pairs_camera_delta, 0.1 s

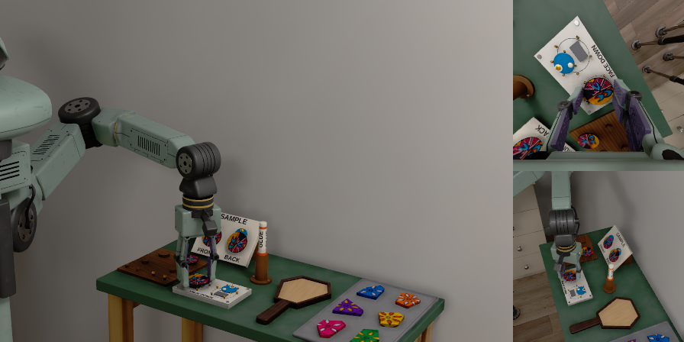R -124 214 1777, -3 96 29, -92 9 -38, 49. Camera 757, 3 -96 -29

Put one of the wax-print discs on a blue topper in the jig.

position x=+0 y=+3 z=+1 grip=-2
